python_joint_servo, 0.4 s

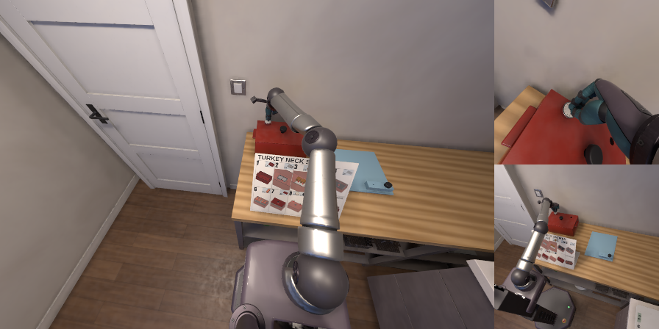R joints 1 73 47 33 -62 49 29, 832 144 176, 0 0 -100, 100 2 0, 0, tips 15 44 124, 24 51 126, 6 53 125, -10 41 60, -21 40 54. Torso joints 794. Base. Camera 18 164 792, 60 8 -80, 13 -99 0
arm.servo_j([0.023, 1.283, 0.819, 0.584, -1.077, 0.856, 0.500])
arm.gripper.move(0.000)
arm.move_thumb(0.015, 0.044, 0.124)
arm.move_index(0.024, 0.051, 0.126)
arm.move_middle(0.006, 0.053, 0.125)
arm.move_ring(-0.010, 0.041, 0.060)
arm.move_little(-0.021, 0.040, 0.054)
torso.move(0.794)
base.move(0.000, 0.000, 0.000)

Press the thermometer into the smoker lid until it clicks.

arm.servo_j([0.027, 1.294, 0.809, 0.597, -1.081, 0.835, 0.512])
arm.move_thumb(0.016, 0.048, 0.123)
arm.move_index(0.023, 0.048, 0.125)
arm.move_middle(0.006, 0.051, 0.124)
